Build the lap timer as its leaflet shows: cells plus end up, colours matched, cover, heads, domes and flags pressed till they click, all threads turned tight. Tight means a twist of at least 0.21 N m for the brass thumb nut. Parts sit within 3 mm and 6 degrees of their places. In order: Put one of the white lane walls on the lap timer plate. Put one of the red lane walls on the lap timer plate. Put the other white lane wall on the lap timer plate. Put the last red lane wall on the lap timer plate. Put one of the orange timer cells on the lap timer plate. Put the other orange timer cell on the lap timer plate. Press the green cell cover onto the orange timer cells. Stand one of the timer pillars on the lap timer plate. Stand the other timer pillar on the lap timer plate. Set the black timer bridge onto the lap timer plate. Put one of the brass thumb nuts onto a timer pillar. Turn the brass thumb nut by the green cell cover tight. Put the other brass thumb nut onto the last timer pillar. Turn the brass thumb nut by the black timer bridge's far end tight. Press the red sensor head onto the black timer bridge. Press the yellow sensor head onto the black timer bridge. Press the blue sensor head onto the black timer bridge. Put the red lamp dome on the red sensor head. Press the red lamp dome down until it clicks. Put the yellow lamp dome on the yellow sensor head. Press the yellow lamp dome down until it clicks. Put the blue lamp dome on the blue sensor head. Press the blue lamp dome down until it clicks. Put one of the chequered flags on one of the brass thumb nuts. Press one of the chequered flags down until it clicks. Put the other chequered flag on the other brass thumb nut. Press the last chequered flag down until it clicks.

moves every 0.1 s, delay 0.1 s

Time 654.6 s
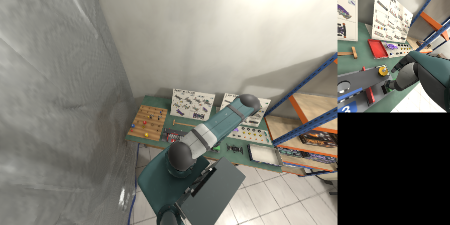C554 R598732344497599512591498541017t516524625i515569626m507543571e581593326

R487500524494484498500m500500502
R479500526494483497500t503501500
R479500526495484497500t512503501m500501502
R477500509498490498500t512509500
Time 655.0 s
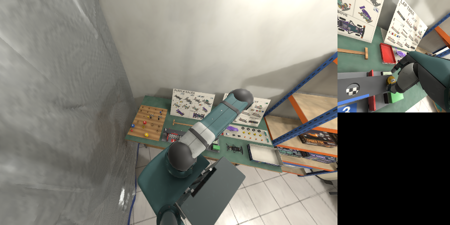C554 R594732354499600502578500562024t510517625i515569626m507543573e576592333

R475501486499497500500t505506499
R490501477500503500500t500501500
R510501478501507500500t498500500
R518501477500509500500t498499500
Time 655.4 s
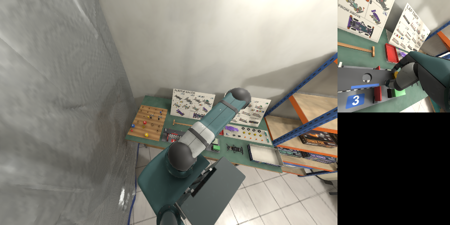C554 R588732349501600500577499564016t517525624i516570626m507544574e575592334

R521501473499509501500
R525500488500506501500i499491498
R526498512500501500500
R509499523499496500500i500499500
